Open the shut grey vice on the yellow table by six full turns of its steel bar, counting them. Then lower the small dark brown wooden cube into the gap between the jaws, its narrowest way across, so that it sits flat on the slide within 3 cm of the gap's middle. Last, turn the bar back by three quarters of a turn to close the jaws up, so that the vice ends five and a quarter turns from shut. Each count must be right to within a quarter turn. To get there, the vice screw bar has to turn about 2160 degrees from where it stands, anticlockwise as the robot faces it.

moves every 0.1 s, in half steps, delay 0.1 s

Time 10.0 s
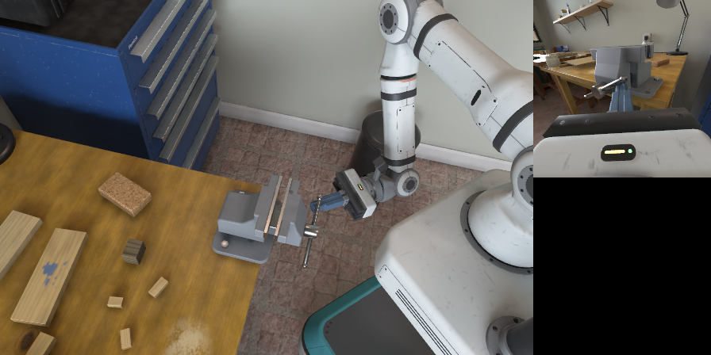C554 R535688366407499462462500593000e574607426

R485436413
R480476397
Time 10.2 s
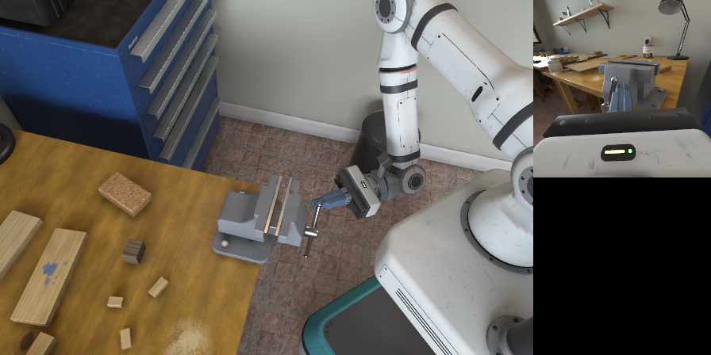C554 R533680360407499463463500593000e569599423

R480510392
R483550402
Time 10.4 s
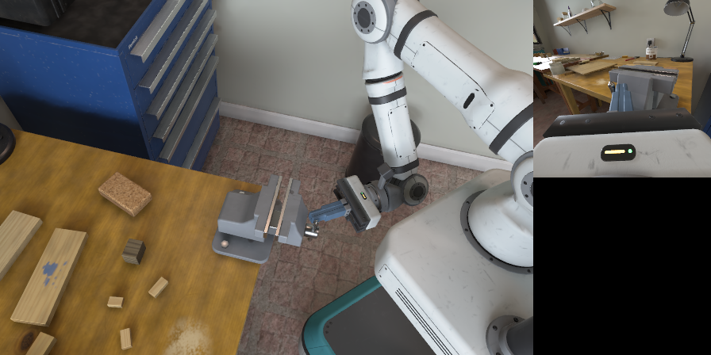C554 R531678350407499464464500593000e558600417

R488580423
R496602460
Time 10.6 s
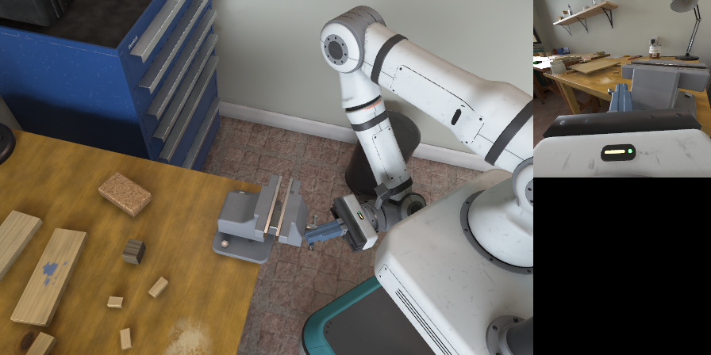C554 R529684341407499464464500593000e545609408

R503610497
R511602538
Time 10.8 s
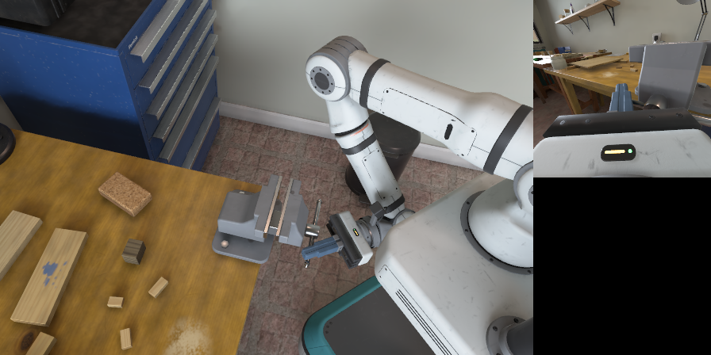C554 R529694338407498463463500593000e539620401

R517586570
R522550596
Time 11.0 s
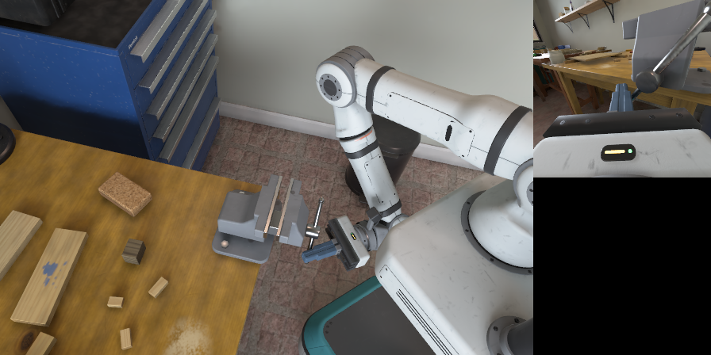C554 R531703343407498463463500593000e545628405

R525518605
R523480600
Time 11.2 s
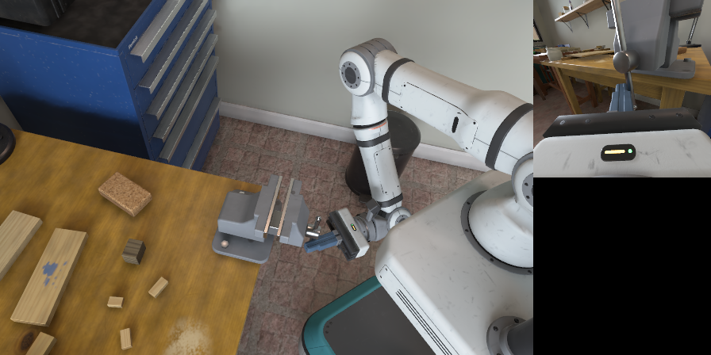C554 R533706351408497462462500592000e558630415

R519458588
R511454557
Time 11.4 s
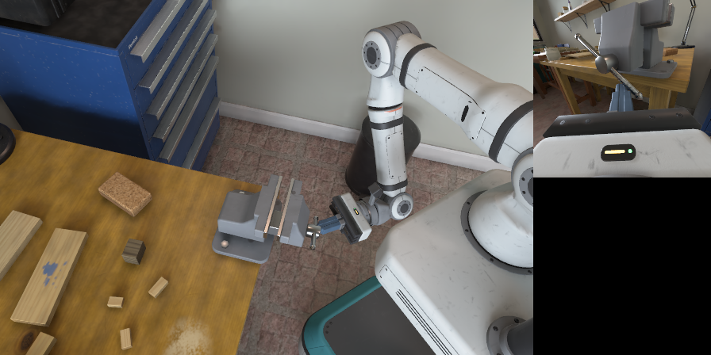C554 R535704361408498462462500592000e569624423

R508466531
R503482514
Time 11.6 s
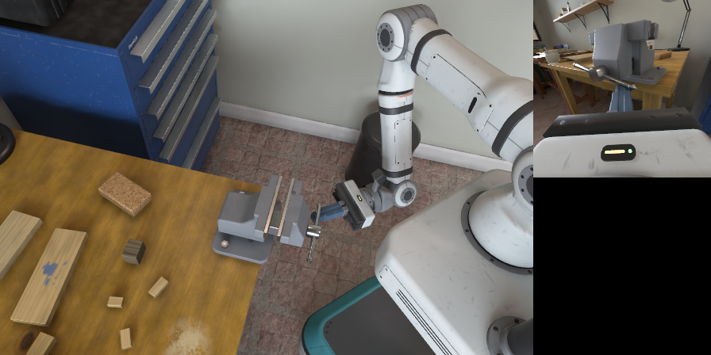C554 R536699366407498462462500593000e575617426

hold
hold
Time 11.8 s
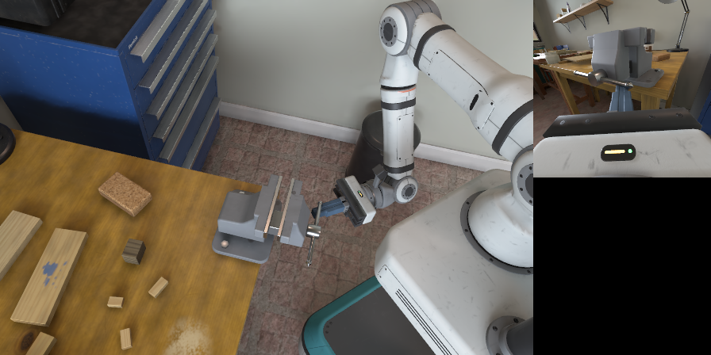C554 R537697366407498462462500593000e576614427

hold
R501488503
R501470503
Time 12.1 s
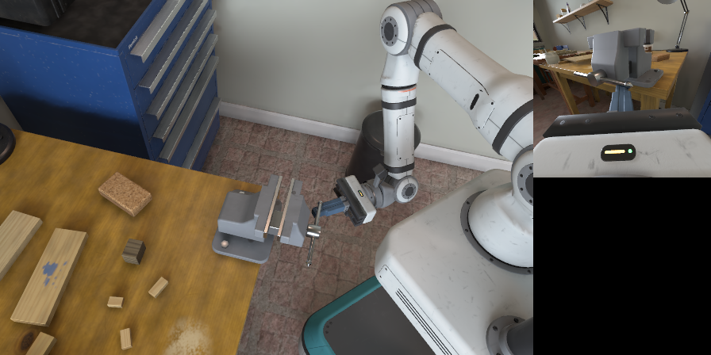C554 R537697367407498462462500593000e577614427

R500440496
R498420482
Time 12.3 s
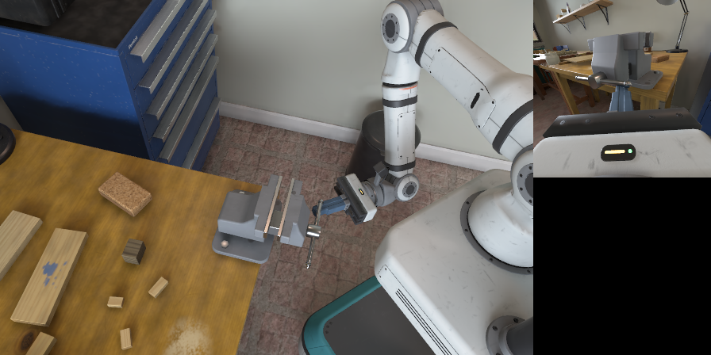C554 R537695367407498462462500593000e577611427

R491412456
R485424426
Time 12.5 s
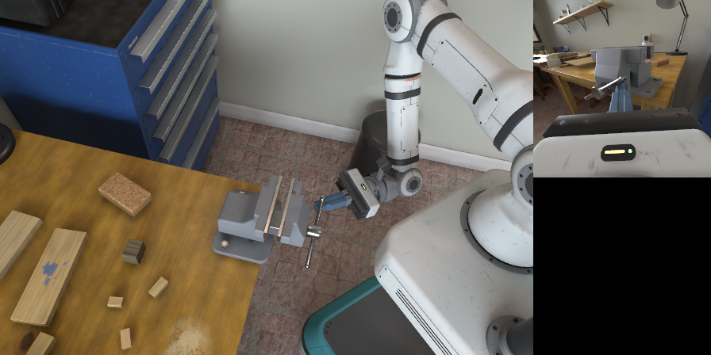C554 R536688366407499463463500593000e576604427

R481454401
R478488392
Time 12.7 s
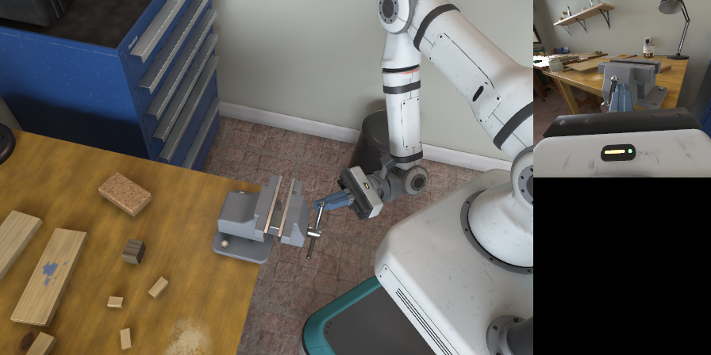C554 R535680359407499463463500593000e569599423

R480530397
R484564409
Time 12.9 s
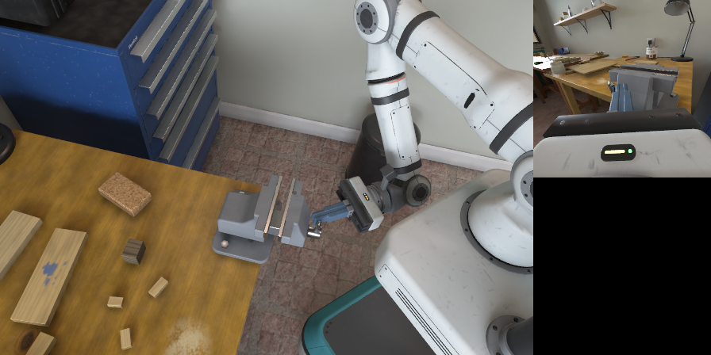C554 R532678349407499464464500593000e556603416

R492594442
R500608477
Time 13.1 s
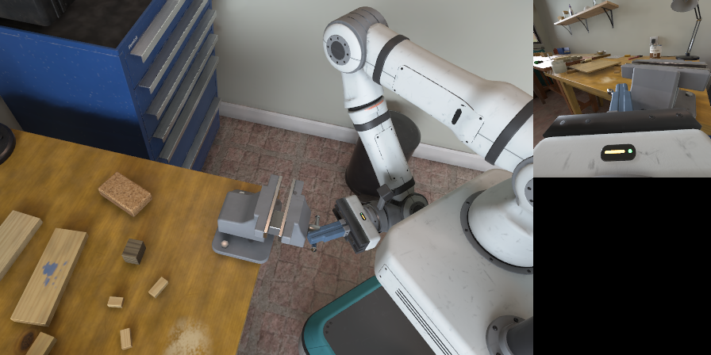C554 R530684341407499464464500593000e544613406

R509606522
R513594558
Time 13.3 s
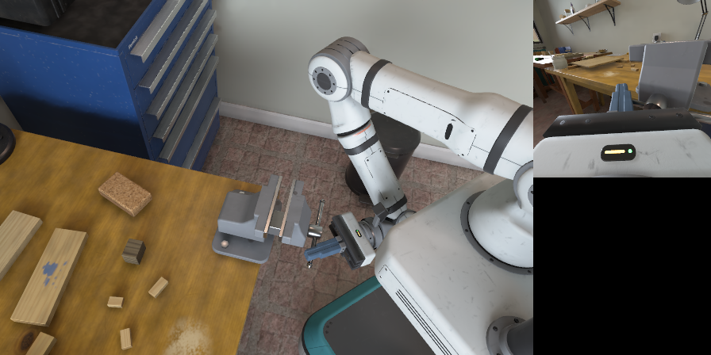C554 R530691338407498463463500593000e541624402

R521566589
R523532605
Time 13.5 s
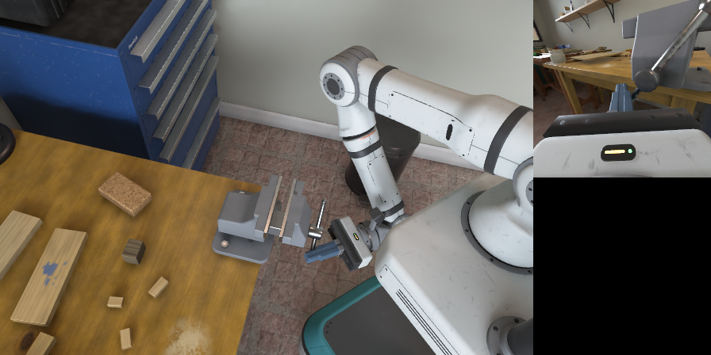C554 R532703342407498463463500593000e550630409

R524488607
R521452599
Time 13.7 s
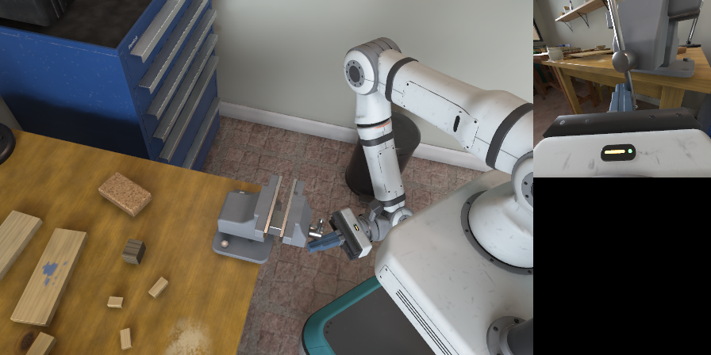C554 R535706351408497462462500592000e564629419

R516418572501502498500
R510398536
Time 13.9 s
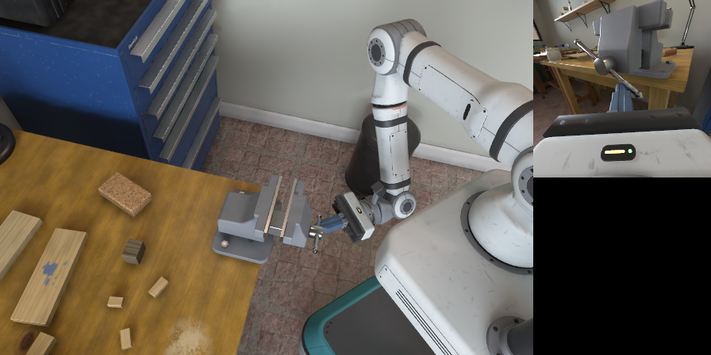C554 R537702361408498462462500592000e574621425

R500392496
R494400459
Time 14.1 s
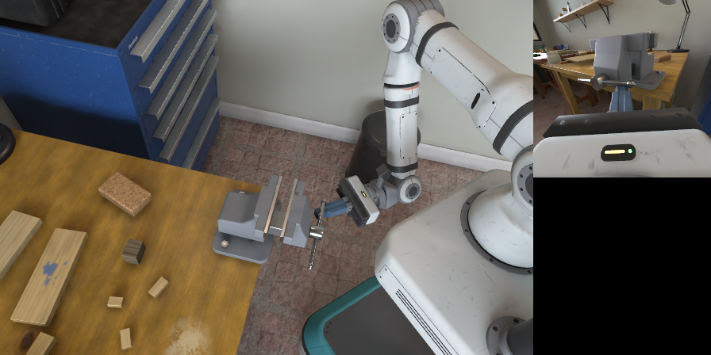C554 R538693365407499462462500593000e578610427

R484426422
R480458399
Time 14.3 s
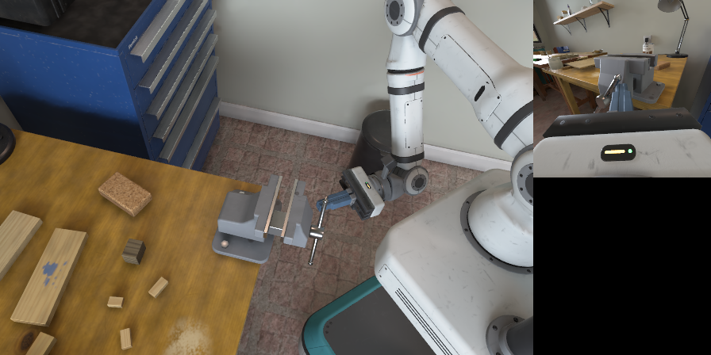C554 R537683362407499463463500593000e574601426

R478498392
R481534395
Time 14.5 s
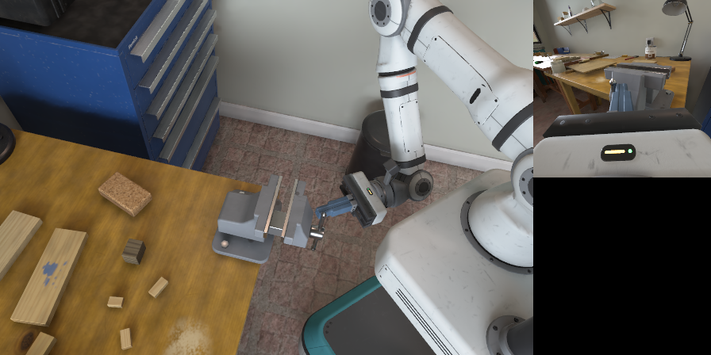C554 R535678353407500463463500593000e564601421

R486572416
R493596444
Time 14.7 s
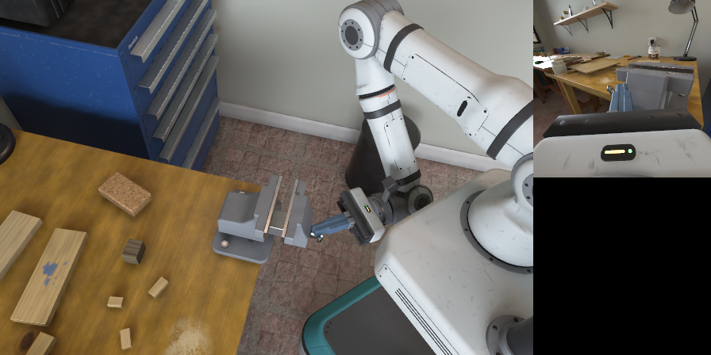C554 R532681344407499464464500593000e550609412

R502608488
R509606527
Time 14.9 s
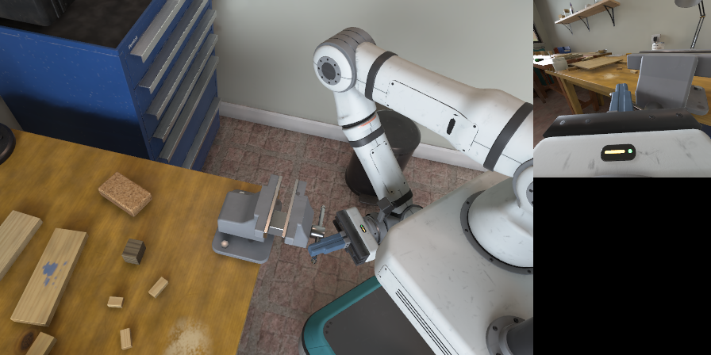C554 R532690338407499463463500593000e542621404

R516590568
R522564591
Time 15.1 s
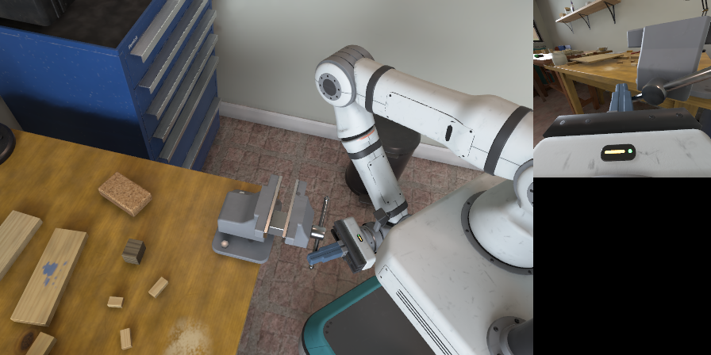C554 R533700339407498463463500593000e547629407

R525522605
R523484606
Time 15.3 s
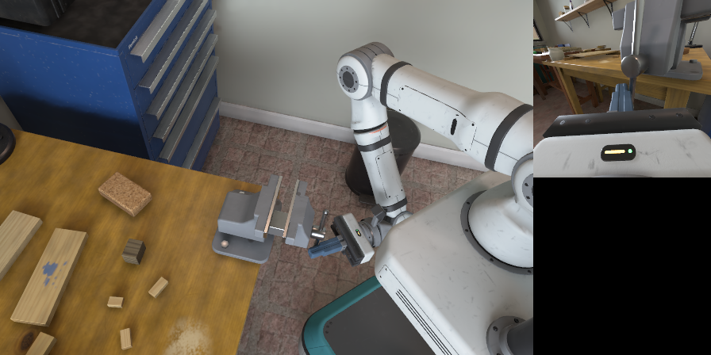C554 R535706347407497462462500593000e561631416

R520444595
R515416569
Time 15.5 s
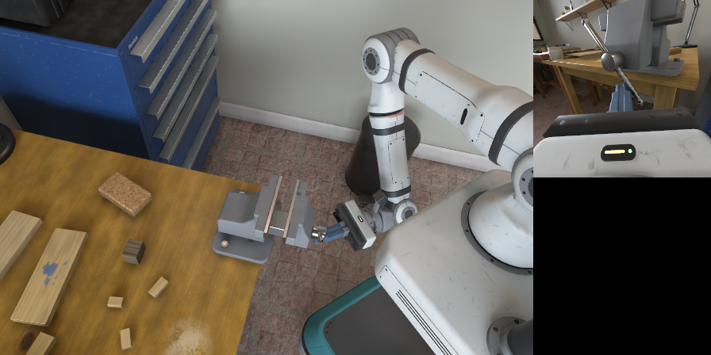C554 R538705357408498462462500592000e573626424

R507396526
R499392491
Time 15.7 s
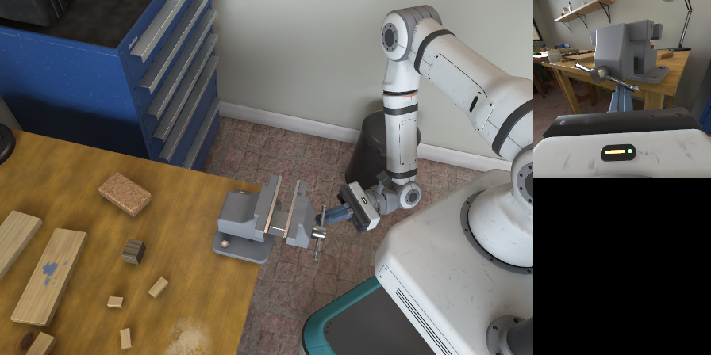C554 R539697364408499462462500592000e579615428

R491404450
R485428418
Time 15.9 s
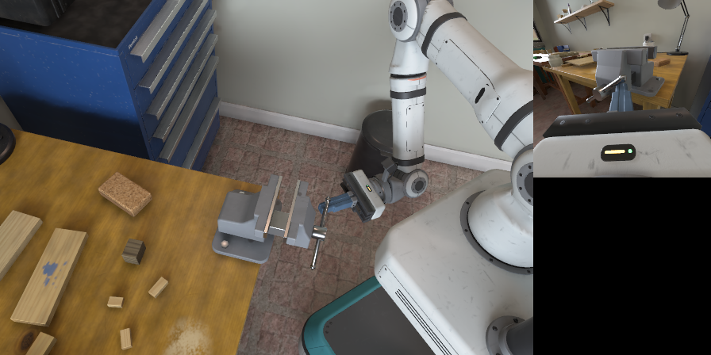C554 R539687364407499462462500593000e579604428

R480464397
R478502392
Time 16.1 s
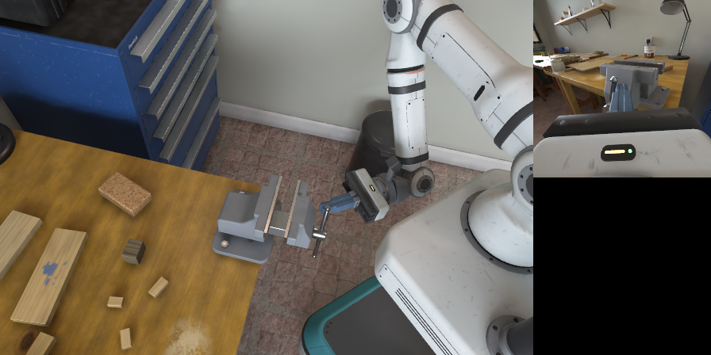C554 R537679357407500463463500593000e571600424

R482544399
R485576418
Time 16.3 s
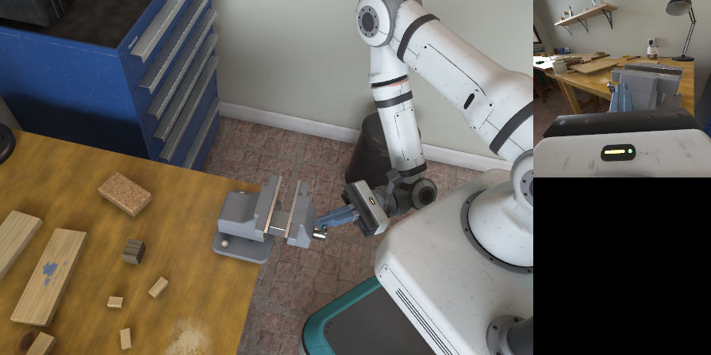C554 R535679347407499464464500593000e558606417

R495600456
R503610491
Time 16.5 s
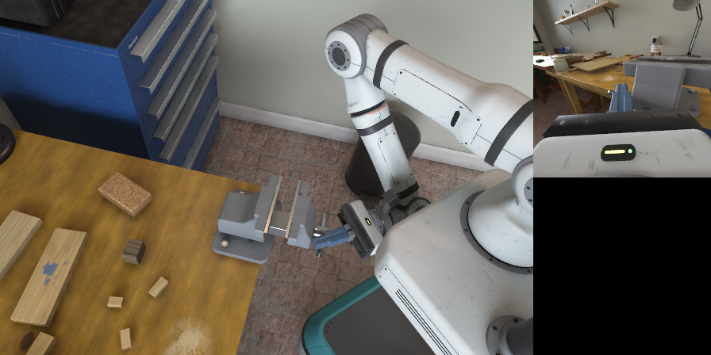C554 R533686339407499464464500593000e546617408

R511604534
R516588568
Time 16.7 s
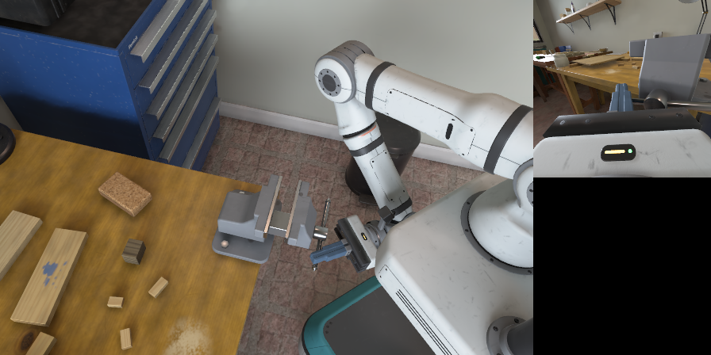C554 R534696337407498463463500593000e545628405

R520554595
R524520607
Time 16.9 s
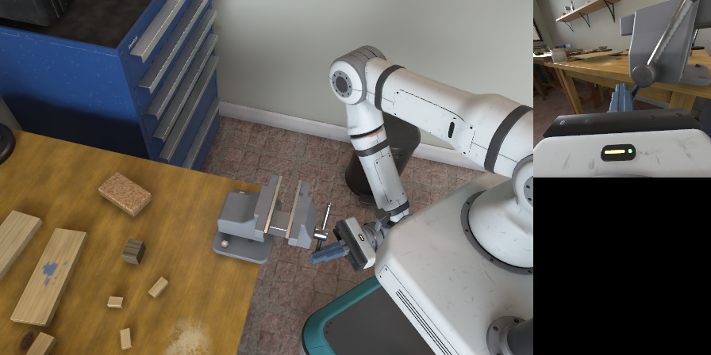C554 R536704343407497463463500593000e557632413

R521482604
R518460590
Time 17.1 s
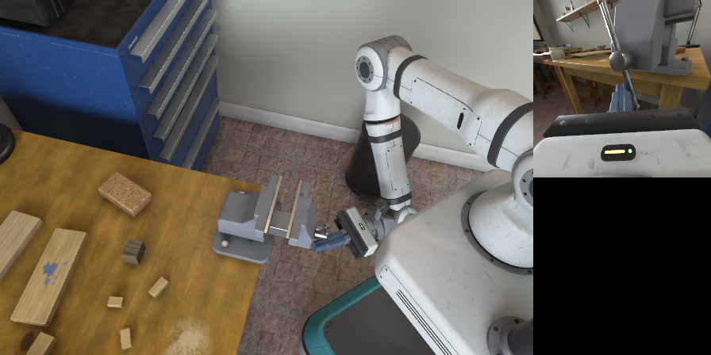C554 R538706352408497462462500592000e570630422

R513454558
R509464529
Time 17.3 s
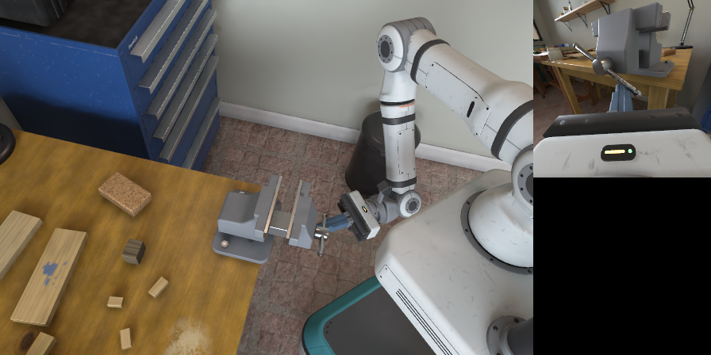C554 R540702362407498462462500593000e579622427

R503480516
hold
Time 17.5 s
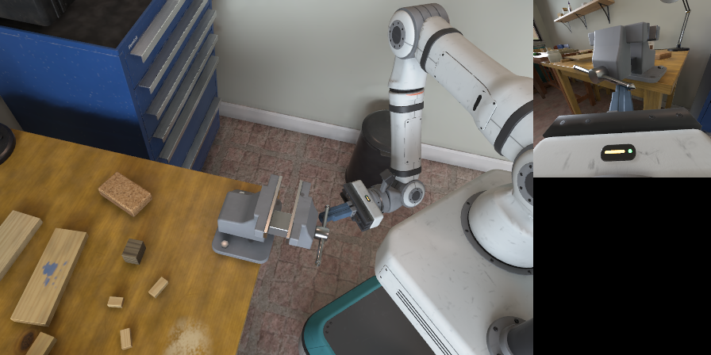C554 R541698365407498462462500593000e582616429

hold
hold
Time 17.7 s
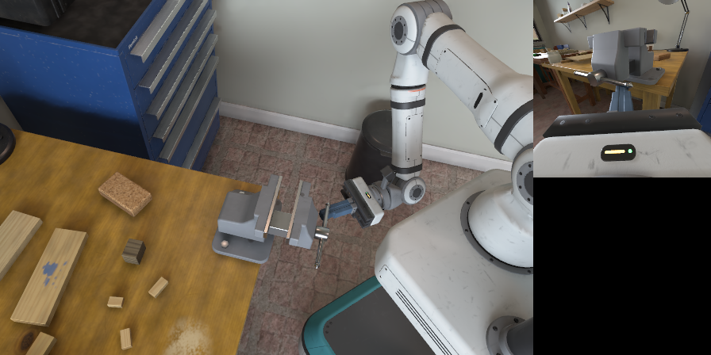C554 R541697365407498462462500593000e583615429

R511502506
R522504515501502498500
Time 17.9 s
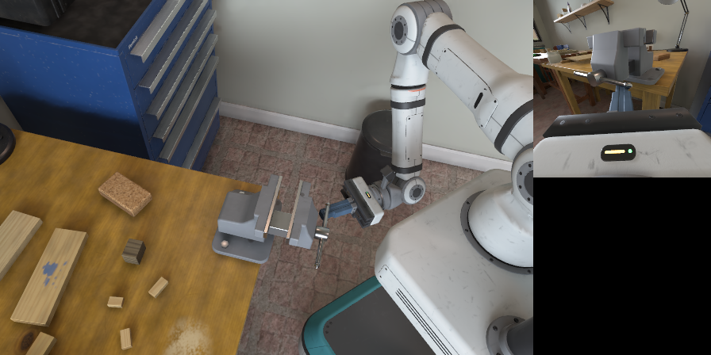C554 R541697366407498463463500593000e583615429

R537508526502506490500
R543508539504508478500
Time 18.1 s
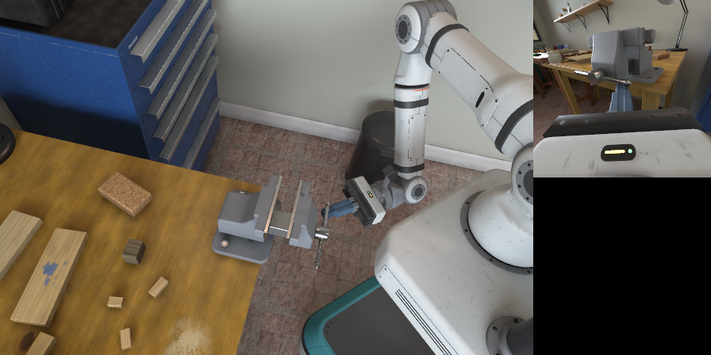C554 R543698367407499463463500593000e587615430

R532498557505512470500
R511484568504514465500
